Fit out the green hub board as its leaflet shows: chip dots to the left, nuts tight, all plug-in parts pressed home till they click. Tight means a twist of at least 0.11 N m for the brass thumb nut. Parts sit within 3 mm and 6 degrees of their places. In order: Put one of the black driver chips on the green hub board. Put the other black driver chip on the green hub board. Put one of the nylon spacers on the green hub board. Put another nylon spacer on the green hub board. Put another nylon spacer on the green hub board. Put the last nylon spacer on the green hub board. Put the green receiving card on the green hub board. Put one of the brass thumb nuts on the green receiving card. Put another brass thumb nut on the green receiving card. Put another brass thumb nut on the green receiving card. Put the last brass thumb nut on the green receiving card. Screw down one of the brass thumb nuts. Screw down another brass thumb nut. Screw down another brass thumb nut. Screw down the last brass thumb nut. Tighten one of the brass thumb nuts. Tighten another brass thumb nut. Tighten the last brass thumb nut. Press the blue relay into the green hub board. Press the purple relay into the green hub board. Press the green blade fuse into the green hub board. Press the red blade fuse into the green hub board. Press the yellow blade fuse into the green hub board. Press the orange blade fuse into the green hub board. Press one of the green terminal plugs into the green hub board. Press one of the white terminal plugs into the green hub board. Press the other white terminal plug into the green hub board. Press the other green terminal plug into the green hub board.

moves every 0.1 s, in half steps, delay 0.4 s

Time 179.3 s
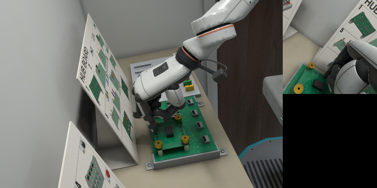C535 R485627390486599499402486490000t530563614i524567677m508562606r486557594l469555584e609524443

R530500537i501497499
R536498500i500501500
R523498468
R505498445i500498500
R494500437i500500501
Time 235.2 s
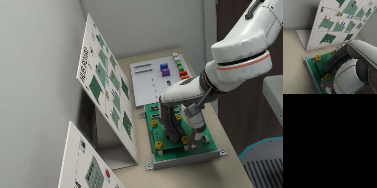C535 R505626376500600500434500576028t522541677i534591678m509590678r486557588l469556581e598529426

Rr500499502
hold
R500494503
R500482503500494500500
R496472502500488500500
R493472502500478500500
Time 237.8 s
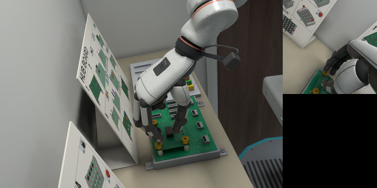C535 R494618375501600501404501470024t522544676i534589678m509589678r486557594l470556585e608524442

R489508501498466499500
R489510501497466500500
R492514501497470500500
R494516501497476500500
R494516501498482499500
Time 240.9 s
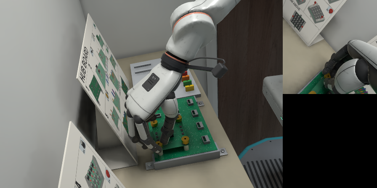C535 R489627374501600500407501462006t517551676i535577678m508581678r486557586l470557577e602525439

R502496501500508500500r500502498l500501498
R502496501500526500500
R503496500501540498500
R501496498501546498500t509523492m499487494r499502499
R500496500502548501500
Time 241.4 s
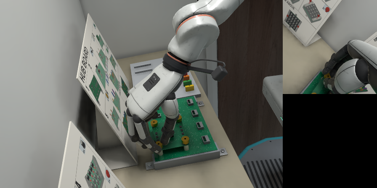C535 R489627374501600500406501466007t518551676i535577678m509581678r486559580l469559573e602525439

R500496500502548501500t511523492
R500496500502540501500
R500496500502522501500
hold
Rt513524492m498486493
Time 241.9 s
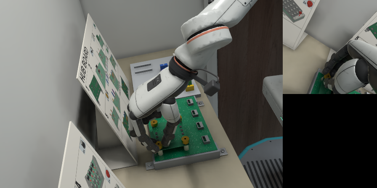C535 R489627374501600500400501506007t517551676i535577678m510581678r485561580l469559572e600526435

hold
R500496500500508500500
R500496500500526500500
R500496500500542500500
R500496500500548500500t514524492
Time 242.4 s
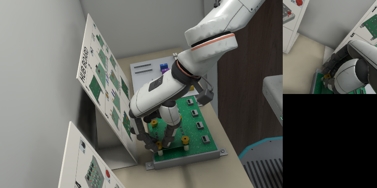C535 R489627374500600500401500515007t517551676i535577678m508581678r485561580l469559572e599527433

R500496500501548498500
R499498502501548498500
R500498503500540500500t504519493i497493497
R502498504500524500500t500520493m500484493
Rt496516494i498492497
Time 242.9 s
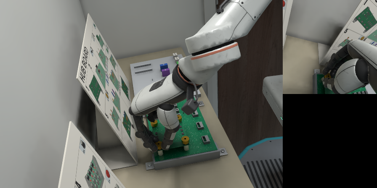C535 R488627373500600500412500548005t525552676i534575677m508582678r485561580l469559572e595529427

Rt495516494m500484492
Rm499483492
Rt497510497i499496499m499490496
Rt499502500i499500500m500498500
Rt500499500i500501500m500501500
Ri500502500m500502500
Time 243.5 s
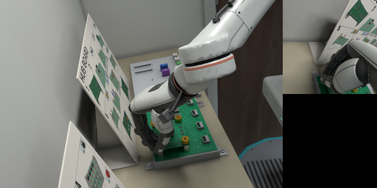C535 R488626373499600500422499563001t530555676i533573677m508582679r485561580l469559572e591532423

Rt500499499i500502499m500502499
Rt499498499i500502499m500502499
Rt496492500i501510500m500506499r500499502l501498503
Rt492489501i501513501m500504500r501495505l501497504
R503498502t491490501i500513501r500497509l501497508
Rt494497501i499505501r500499505l500499505
Ri499500501r500500504l500499503
R502496504r500499504l501500502
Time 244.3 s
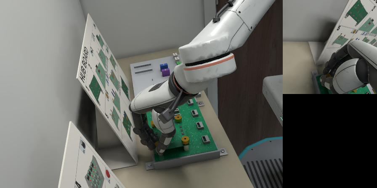C535 R488626374500600500423500563014t529549675i534581677m508588678r485560581l469558574e591532423

R503496505501490498500l501500502
R503496505500468500500m501500500r500500503l501500502
R502496504500446500500r500500503l500500503
R502496504497430500500r500501502
R503496502497422500500r500501502
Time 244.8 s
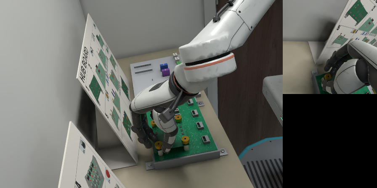C535 R488626374500600500422500563024t522544677i534589678m508589678r486556590l469556581e592531424

R503496502499430502500l501500501
R502496501499440502500
R500496503497444500500
R501496506496452502500
R501496506496458502500
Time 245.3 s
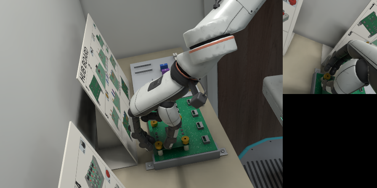C535 R489626374501600501401501511024t522544677i534589678m509589678r486557594l469556584e600526434

R502496504497460500500
R499496504497460500500
R499498504497460500500
R500498503497460500500
R500498503497462500500
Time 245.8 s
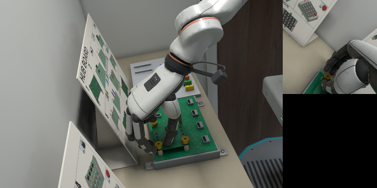C535 R489626374501600502407501464024t522544677i534589678m509589678r486557594l470556584e602525439

R500498503497462500500
R500498503497468500500
R502498501497476500500
R502498501498488499500
hold
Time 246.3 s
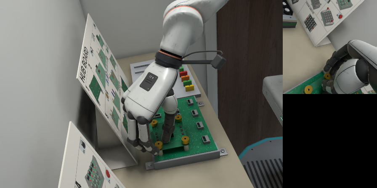C535 R489626375500600501426501433024t522544677i534589678m509589678r486557594l470556584e598526439

R500498503498500499500
hold
hold
hold
hold
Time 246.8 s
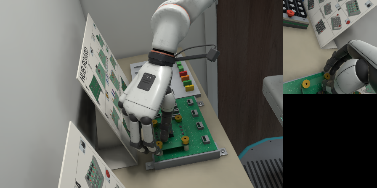C535 R489626374500600500437500422024t522544677i534589678m509589678r486557594l470556584e596527439

R503498502
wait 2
R502500501t500501500i500498500m500498500
R503504502t500505500i500494500m500494500
hold
Rt500504500i500494500m500494500
Rt500505500i500494500m500498500
Ri500498499m500499499
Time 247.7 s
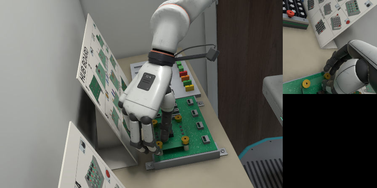C535 R489627374500600500437500422022t522544677i534588678m509588678r486557594l470556584e596527439

Rt500505500
R500500503500504500500t500505498i499494498m499495498r500500499
R502500501500518500500t501516494i498488497m499490496r500500496l500500497
R502500501500532500500t502526490i497483495m499485494l501500496
R502500501499540502500t503529489i496484494m499486494r500500496
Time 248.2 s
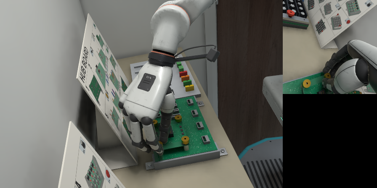C535 R489627374500600500437500422012t522550677i534582679m509584678r486557594l470556584e596527439

R502498501499542502500t505528489m499486494r500500496l501501496
R502498501502540501500r500500496
R502498501503538500500t509528489m499485493r500500496l501501497
R500496500503538500500i497487495r500501496l500501497
R500498500502542501500
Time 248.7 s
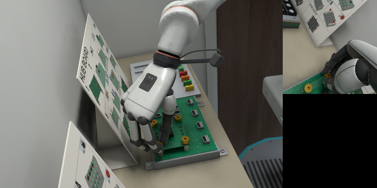C535 R489627374501600499420500440007t518552676i534578678m509582678r486557590l470556581e600526439

R499498502500544500500t511528489m500483492r499501496l500501497
R499496502500542500500
R499496502503528500500t513528489r499501497l500501497
hold
Rr500502498l500501498
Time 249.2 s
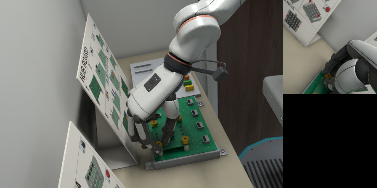C535 R489627374501600500404500473006t516552675i534576677m508583678r486558584l470558576e602525438

hold
Rt509523492i497491496m499486493
Rt503509498i499497499m499494498r500499500
Rt500499500i500501500m500501500r500499501l500500501
Rt500499500
Rt500499500i500502500m501502500
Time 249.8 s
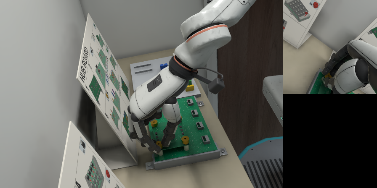C535 R489627373501600501401501489007t519552676i534576677m509583678r486560580l469559572e602526436

Rt500499500i500502500m500502500
Rt501496500i500506500m500505500r500499501l501499501
R500498503t502493500i500511500m500505499r500499503l500500504
Rt502494500i499510500m500502499r500499508l501497507
Rt502498500i499505500r500499506l501498504
Rl502496505
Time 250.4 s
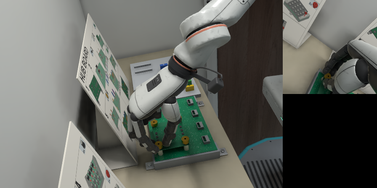C535 R489627374501600501401501489014t518548676i535581678m509587679r486559581l469559573e601526436

R502496504r500500503l501498504
R502494504r500500503
R502494504r500500503
Rr500500503l500501502
Rr500500503
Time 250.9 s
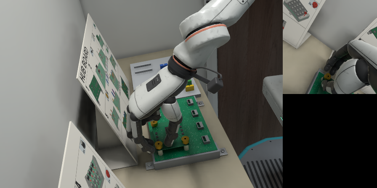C535 R489627374501600501401501489024t521544676i534589678m509589678r486557589l470555581e601526437

hold
R502498501499498502500
R502498501499484502500
R502498504500468500500
R502498504500460500500
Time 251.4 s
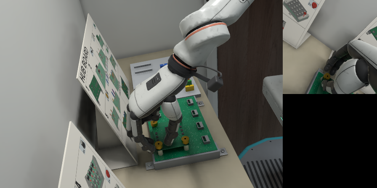C535 R489626374501600501401501489024t521544676i534589678m509589678r486557593l470555584e602526437

R500498503498460499500
R500498503497460500500
R499498504497460500500
R501498506497460500500
R502498504497460500500
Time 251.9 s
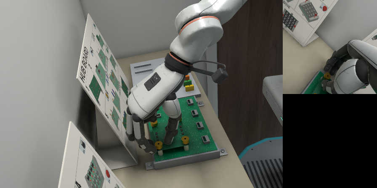C535 R489626374501600501407501463024t521544676i534589678m509589678r486557594l470555584e602525439

R502498504497460500500
R500498503497460500500
R500498500497472500500
R500498500497488500500
hold
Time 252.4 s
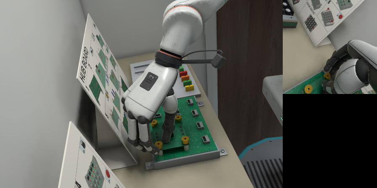C535 R489626375500600501427500431024t521544676i534589678m509589678r486557594l470555584e599526440

hold
R503502502m500499500
R503504502t500504500i500496500m500495500
hold
Ri500496500m500495500
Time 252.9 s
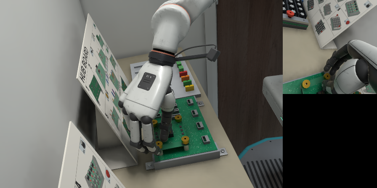C535 R489626374499600499437499422024t521544676i534589678m509589678r486557594l470555584e597527439

Rt500504500i500496500m500495500
Ri500496500m500495500
Rt500504500i500496500m499500500
R503500502500502500500t500504500i500495500
R503500502500516500500t501505498i499498499m499496498
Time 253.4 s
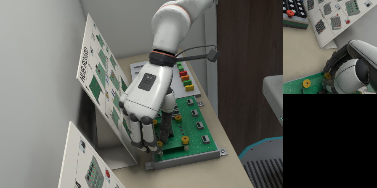C535 R489627374500600499437499423015t521548676i534584678m509583678r486557594l470555584e596527439

R502500501500532500500t502516495i498493497m500489496r500501497l501501497
R502500501500538500500t504526490i497488495m499485494r500500496l501501496
R502498501500540500500t504527490i497487495m499485494r500500496
R503498500501540498500r500500496l501501496
R503498500503540500500t506518494i498492497m500489495r499500496
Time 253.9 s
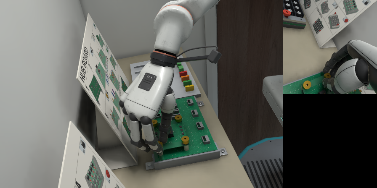C535 R489627374500600499428500431009t520551676i534582678m509582678r486557593l470556584e598526440

R500498500502538501500t508520494i498491497m500488495r499500496l500501497
R502496501502538501500t510523492i498490496m500486493r500501496l500501497
R502498501501542498500t511526491i498489496m499485493r500501496l500501497
R501498498501548498500t511528489i497488495m499484492r500501496l500501497
R501496498503552500500t511527490r500501496l500501497
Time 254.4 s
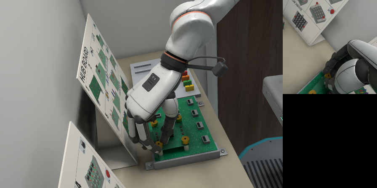C535 R489627374501600500408500461008t516551676i533580677m508582678r486557586l470557578e602525439

R500496497502556501500t512527490m500486493
R498498499502566501500m500485493r499502498l500501498
R500498500503578500500
R500498500501584498500
R499498502501576498500t515527490i498491497m498482492r500502499
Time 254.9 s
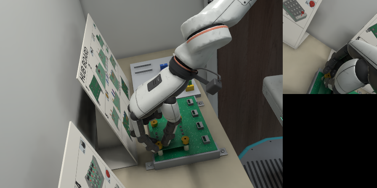C535 R489627374501600499400501504006t517552675i533579677m508581678r486559581l469559573e601526435

R500498503501546498500t517528490
Rt520528490m498482491
R502498501
Rt520527489i496488495m500489494
Rt512518494i497491496m500494497
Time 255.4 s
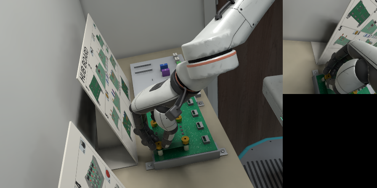C535 R488627374499600500422500562005t512553675i534577677m508580678r486561579l469560572e592531424

Rt502504499i499497499m500499500
Rt499499500i501500500m500501500
Rt500499500i501501500m500502500
Rt501498500i500502500m500502500
Rt502498500i500503500m500503500
Rt504494500i500506500m500508500r500499502l500499502
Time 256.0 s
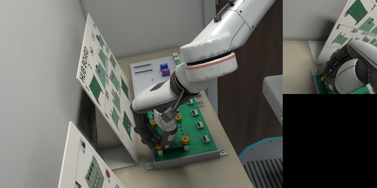C535 R488627374500600500422500563006t513552675i534580677m507577677r486561579l469560572e591531423

Rt507493501m501510501r500495505l501496504
Rt508494501i499504500m502510501r500499507l500498506
Rt505498501i499502501m501504501r500499505l502497505
Rt502501501m501500501r500502507l501499507
R503496505m500498500l501499506
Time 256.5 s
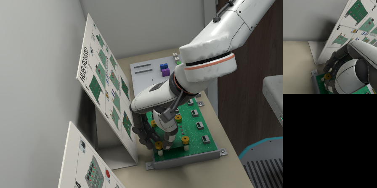C535 R488627373500600500422500563019t516545675i535586677m508586677r486559581l469558574e591532423

R503494505l500500505
R503494505r500499502
Rr500499502
hold
Rr500499502
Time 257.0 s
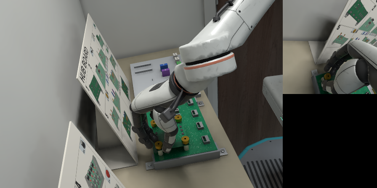C535 R488626374500600500422500563023t521544677i534588678m509589678r486559591l470555583e592531423

R500494503
R500482503500496500500r500499501
R501472506500488500500
R500472513500480500500
R501478518500472500500
R501484518500468500500
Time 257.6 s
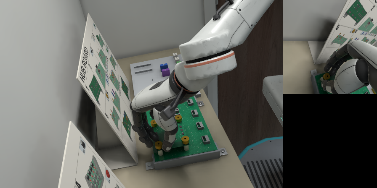C535 R488625374500600500422500563023t521544677i534588678m509589678r486558594l469555584e592531424

R501486518499466502500
R501490518499464502500
R501490518499464502500
R499492520499466502500
R499494520497466500500
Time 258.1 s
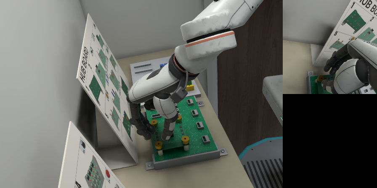C535 R488620377501600501409500542023t521544677i534588678m509589678r486557594l469555584e599527432

R501496518498466499500
R499496520500466500500
R499496520499464502500
R499498520497464500500
R499500520497466500500
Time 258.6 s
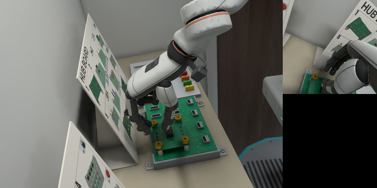C535 R488619382501600500401501510023t521544677i534588678m509589678r486557594l469555584e605525439

R498502519497466500500
R498502519499466502500
R499502520500466500500
R499502520498464499500
R499504520497464500500
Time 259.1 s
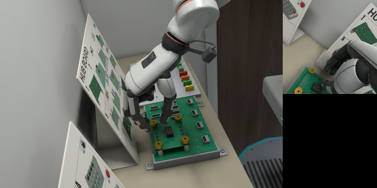C535 R488619387501600501403501476023t521544677i534588678m509589678r486557594l469555584e607524443

R499506520497466500500
R501508518498466499500
R499510517498468499500
R497512516498472499500
R500512513498476499500
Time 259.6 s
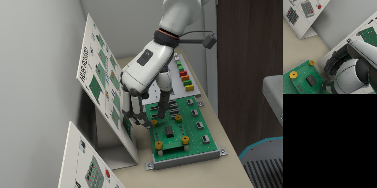C535 R487620391500600501416500445023t521544677i534588678m509589678r486557594l469555584e606524444

R501514511498482499500
R501516508500488500500
R502518504500494500500
R502510501
hold
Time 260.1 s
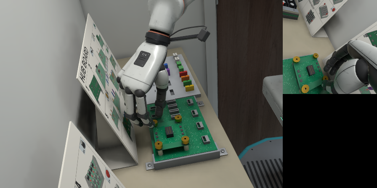C535 R487623395500600500434500425023t521544677i534588678m509589678r486557594l469555584e600525444

hold
R502500501t500502500i500498500
R502502501501500498500t500506500i500494500m500496501
Rt500506500
R502500501t500506500i500494500m500495500
Rt500506499i500494499m500494499
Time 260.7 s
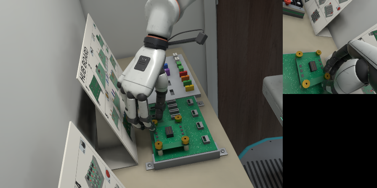C535 R486626396500600500437500423023t521544677i534588678m509589678r486557594l469555584e598526444

Rt500501499i500498499m500494499
Rm500495500
R502500501500502500500t500507498i499496499m500499499
R503498502500520500500t501516496i498491498m500496497r500500496l501501497
R504498501500540500500t502520494i498490497m499494496l501501496
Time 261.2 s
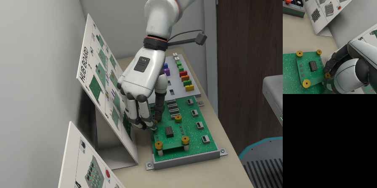C535 R486627396501600501437501423011t521550677i534582679m509582678r486557594l469555584e598526444

R504498501500546500500t503521493i498489496m499492496r500500496
R502498501500546503500t504522493i498489496m499490496r500500496l501501496
R500498500500542503500t506524492i497488496m500489495r500500496
R500498500502538501500r500500496l501501497
R500498500502538501500t509524492m499488494r499501496l500501497
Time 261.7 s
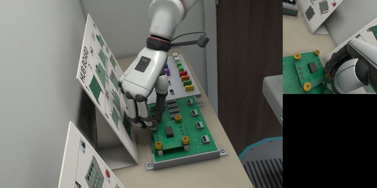C535 R487627396502600500423501436008t519552676i534580678m509582678r486557590l470556581e602525444

R502498501502538501500i497490496r499501496l500501497
R502498501502538501500
R499498502501542498500t513524492m500487494r500501497l500501497
R499498502501548498500
R499498502502542501500t514521493m500488495r500502497l500501498
